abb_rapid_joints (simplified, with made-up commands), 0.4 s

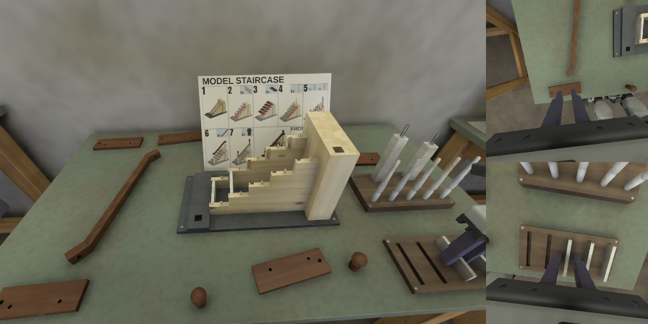R joints 110 95 -122 107 -95 79 15, 333 -502 751, 0 0 -100, -2 -100 0, 30. L joints 101 74 -79 109 -79 109 37, 389 379 953, 0 0 -100, 0 -100 0, 22. Torso joints 260. Base. Head -5 42. Camera 153 -7 1236, 74 -6 -67, -8 -100 0
T_ROB_R: MoveAbsJ [109.6,95.0,-122.0,107.5,-95.3,78.7,14.7], v10, fine, tool0;
T_ROB_R: g_MoveTo 29.9;
T_ROB_L: MoveAbsJ [101.4,74.0,-79.3,108.7,-79.5,109.1,36.9], v10, fine, tool0;
T_ROB_L: g_MoveTo 21.9;
Set_torso [260.3];
Set_base [0.0,0.0,0.0];
Set_head [-4.7,42.0];

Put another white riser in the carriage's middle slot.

T_ROB_R: MoveAbsJ [109.4,95.0,-122.1,107.5,-95.4,78.5,14.7], v10, fine, tool0;
T_ROB_R: g_MoveTo 0.0;
